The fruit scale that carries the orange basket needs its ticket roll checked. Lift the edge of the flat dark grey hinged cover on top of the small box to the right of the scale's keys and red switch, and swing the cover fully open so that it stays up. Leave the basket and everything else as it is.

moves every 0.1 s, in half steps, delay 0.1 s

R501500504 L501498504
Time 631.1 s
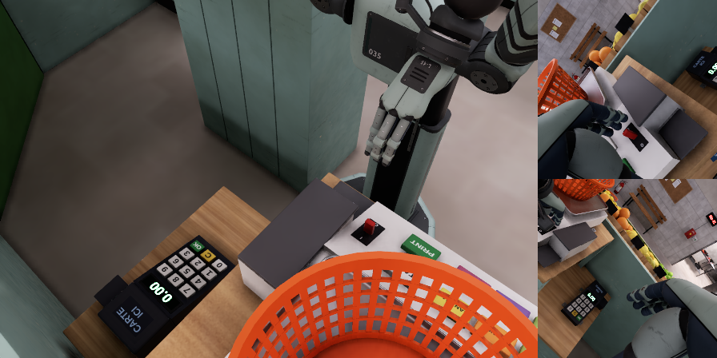C555 R516589427500600501433500425081t513490603i518589604m503590605r489590602e527608485 L533632361500600501567499574081t513510603i518411604m503411605r489410602e600609410

Lt506497501i500497499m500499500
Lt531478501i501492497m500492499r500497499
Lt549452489i503479488m500481496r499489496
Lt543430472i504473481m500470487r497477487
Lt510424460i504477481m500471483r496474483
Lt489446469i502486486m500484489
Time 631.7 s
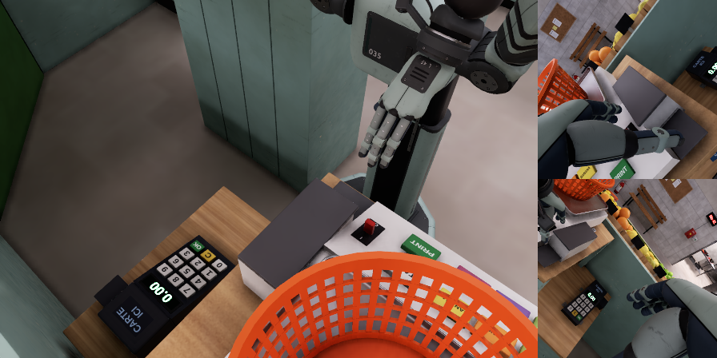C555 R516589427500600501433501425081t513490603i518589604m503590605r489590602e527608485 L533632361500600501567499574065t562469595i520392594m503392601r488399598e600609410

Lt482472484i501495494m500492493
Lt488490495m500496495r499496496
Lt492495498i500500499
L500516510497498502500
L500540523491496505500i500499499
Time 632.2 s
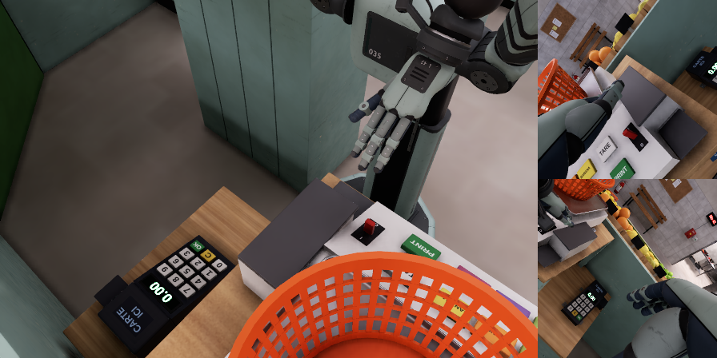C555 R516589427500600501433501425081t513490603i518589604m503590605r489590602e527608485 L533632361500600501567499574025t550415564i522382585m503372586r485379583e600609410

L502560534486496508500i500499499m500500501
L501570540484496512500t500499499
L497578541484494515500i500499498m501500500
L493582539484494512500
L485584532483494514500t499500500
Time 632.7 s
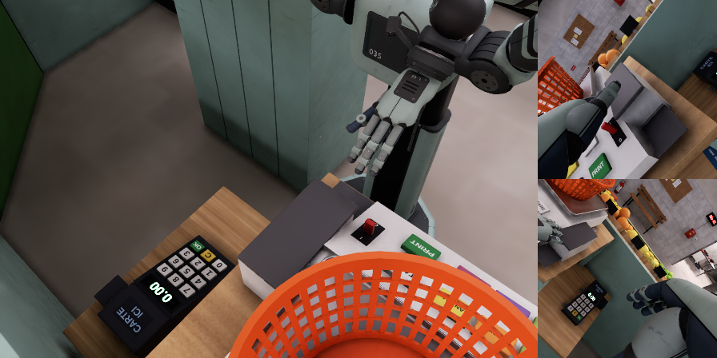C555 R517589427500600501433500425081t513490603i518589604m503590605r489590602e527608485 L533648368491599489563514576023t547413562i522382585m503372586r485378582e616614402

L475584520481494515500t500501500i500499499m500499500
L470568504483494514500t500500501i501497496
L469544489487496510500
L479522489492498506500m499500500
L492506496m500501500
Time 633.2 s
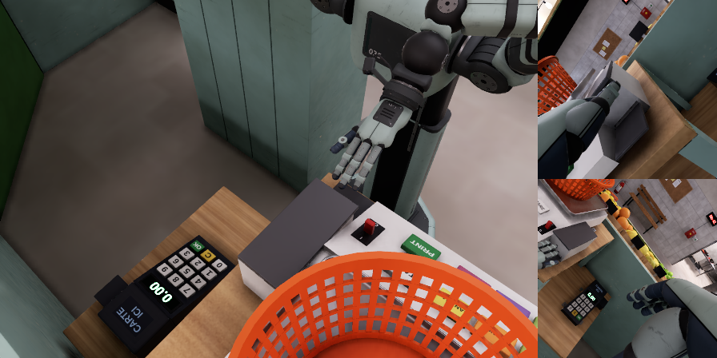C555 R516589427500600501433501425081t513490603i518589604m503590605r489590602e527608485 L526667370481594473556533576024t547413563i522382585m504371585r485378582e613616398

hold
L502498503
Lm500501500
L497500500m500501500
L493500498503500500500m500497496
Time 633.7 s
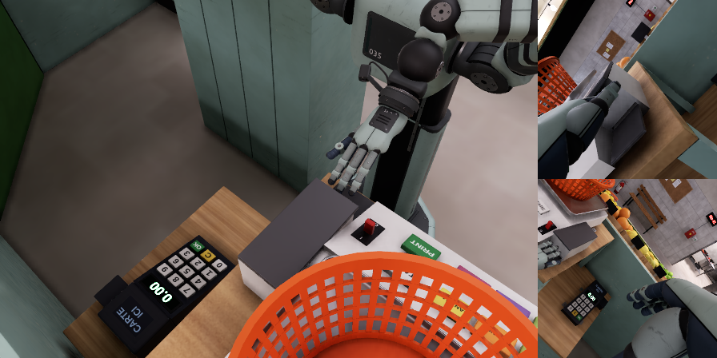C555 R517589427500600501433500425081t513490603i518589604m503590605r489590602e527608485 L525668369480594472556535576022t547413563i522382585m504374590r485378582e612617398

L492500496
L493500495
L493500495
L493500495
L493498495
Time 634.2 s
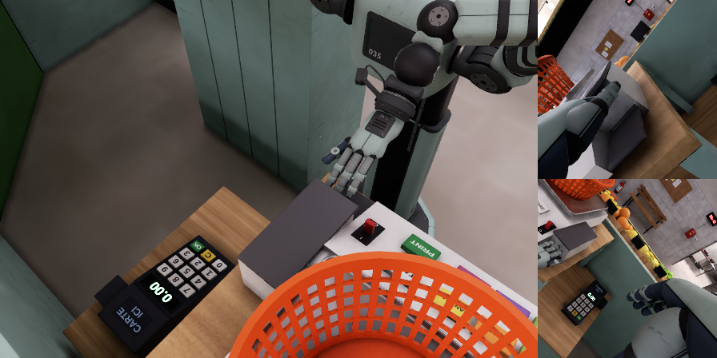C555 R516589427500600501433501425081t513490603i518589604m503590605r489590602e527608485 L523669367480594473556534576022t547413563i522382585m504374589r485378582e611617397

L493498495
L493500495m500501500
L492500496m500497496
L500498503
Lm500495493
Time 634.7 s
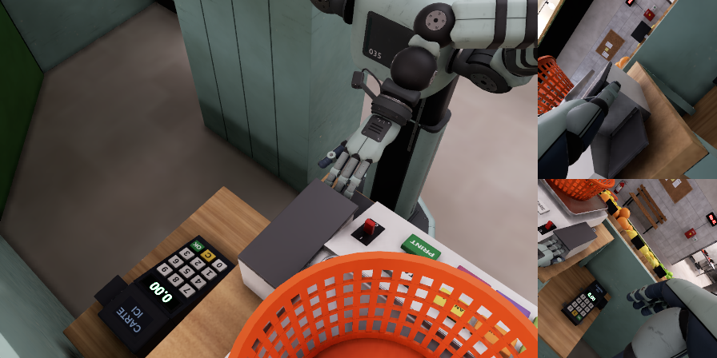C555 R517589427500600501433500425081t513490603i518589604m503590605r489590602e527608485 L521668365479594473556534576021t547413563i522382585m503376591r485378582e609618396

Lm500496495
L500500503m500497496
hold
Lm500497495
Lm500497495
L501484504m500496494
L501464504i500497497m500496494
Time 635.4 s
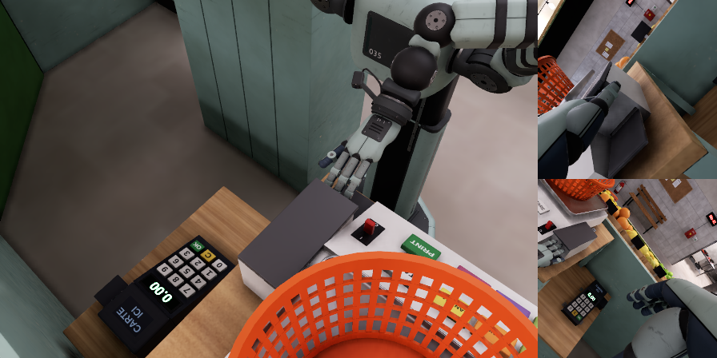C555 R516589427500600501433500425081t513490603i518589604m503590605r489590602e527608485 L522669365479594473556534576022t547413563i522382585m503374589r485378582e609618396

L496444501m500496493
L489430493m501496493r500499499
L480420480m501497493
L469412471i500499499
L457414458499498498500m500499496
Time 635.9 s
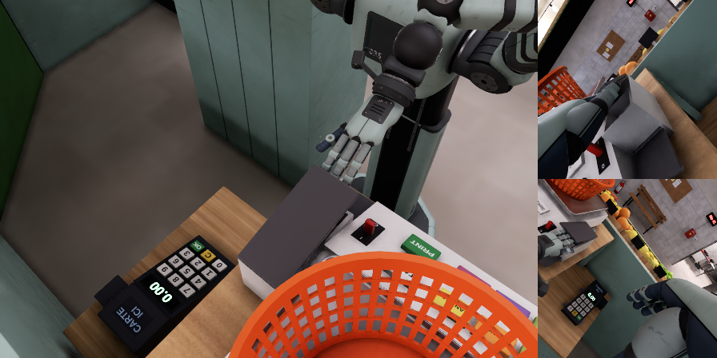C555 R516589427500600501433500425081t513490603i518589604m503590605r489590602e527608485 L519654363480594473556534576025t547413563i523380582m504371586r485378582e609615400

L448420447m500496492r500501500
L440430440498500501500m500498497
L437442433m500498498
L436460431m500500501
L438476431m500500501
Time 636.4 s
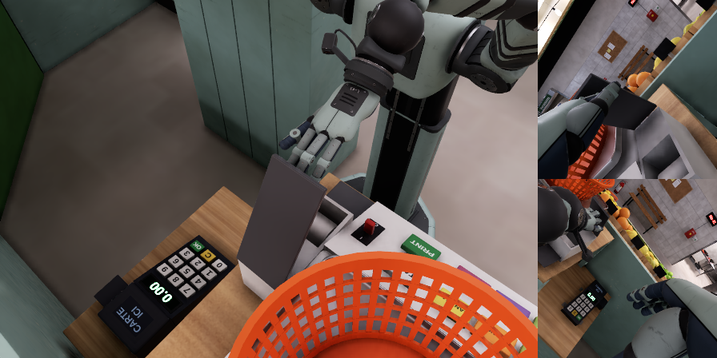C555 R516589427500600501433500425081t513490603i518589604m503590605r489590602e527608485 L505634348480594473556533576026t547413563i523379581m504370581r485379582e588614405

L447486442m500500502e388552510
L460492455e405558506
L472494471m500501502e429556497
L483496485e451548490
L493496495m500501501e473530491
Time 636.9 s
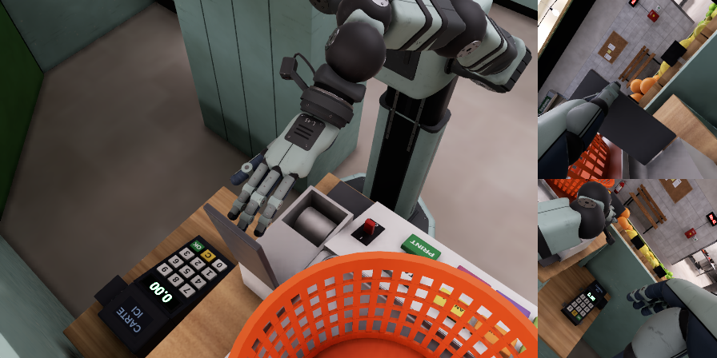C555 R516589427500600501433501425081t513490603i518589604m503590605r489590602e527608485 L492631333481594473556533576026t547413563i523379581m504370583r485379582e562627406

Lm501497498e488516494
hold
Lm501497498
Lm502498497
L511506507e528470503
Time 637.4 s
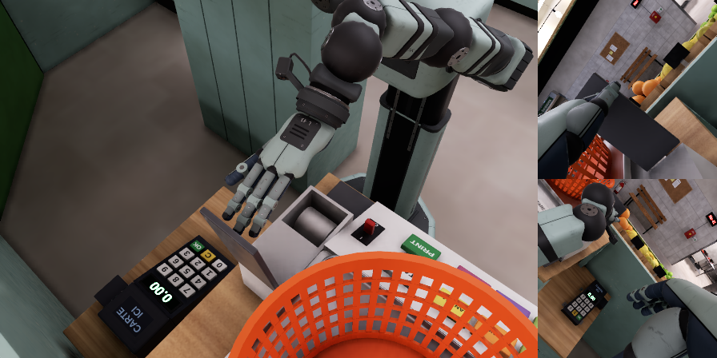C555 R517589428500600500433500425081t513490603i518589604m503590605r489590602e527608485 L491630332480594472555535576024t547413563i523379581m503373588r485379582e558631406

L527506527m502497495e569436510
Re500500500 L546504555e602424504
L560502585m499497497e614434499
L560500593e601452502
L546504581e569472507
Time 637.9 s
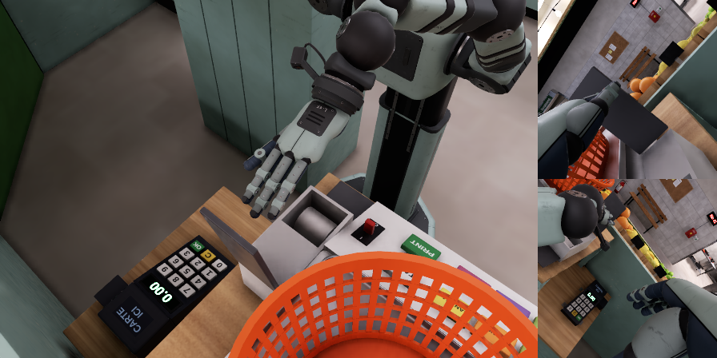C555 R515589426500600501433501425081t513490603i518589604m503590605r489590602e527608485 L498632342480594472555534576025t547413563i523379581m504372587r485379582e578616407

L522508551m500499498
Lm500500499
L494504502m500501500
L497502500
hold
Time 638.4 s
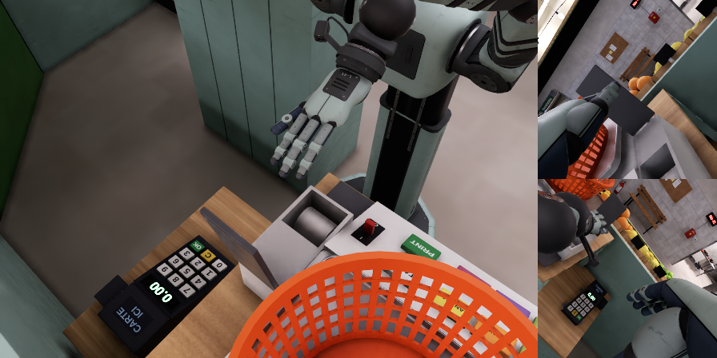C555 R516589427500600501433501425081t513490603i518589604m503590605r489590602e527608484 L504633353480594473555534576025t547413563i523379581m504371585r485379582e589612408

hold
hold
hold
L497500502
hold
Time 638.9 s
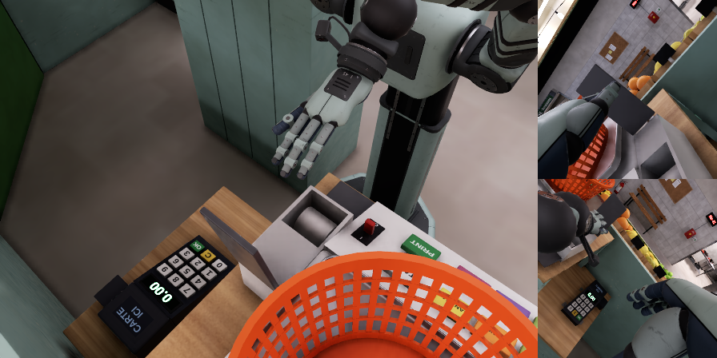C555 R517589427500600501433500425081t513490603i518589604m503590605r489590602e527608484 L505632353480594473555534576025t547413563i523379581m504372585r485379582e589612408

hold
hold
hold
hold
hold
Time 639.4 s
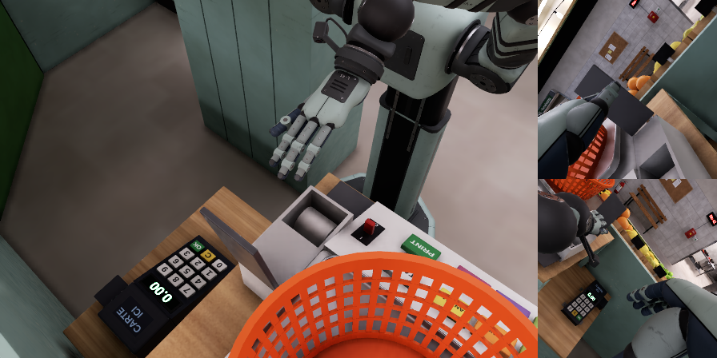C555 R516589427500600501433501425081t513490603i518589604m503590605r489590602e527608485 L504633353480594473555534576025t547413563i523379581m504372585r485379582e589612408

hold
hold
hold
hold
hold
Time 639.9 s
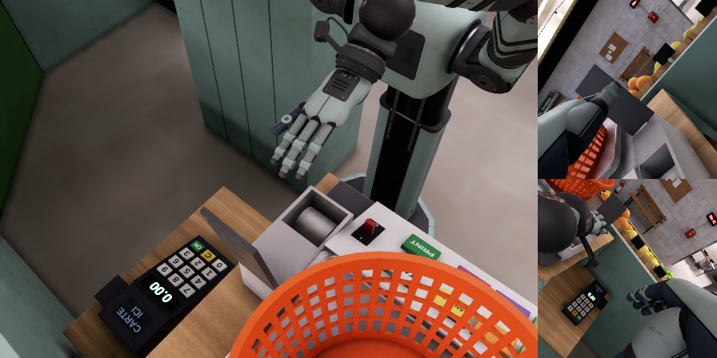C555 R516589427500600501433500425081t513490603i518589604m503590605r489590602e527608485 L504633353480594473555534576025t547413563i523379581m504372585r485379582e589612408

done
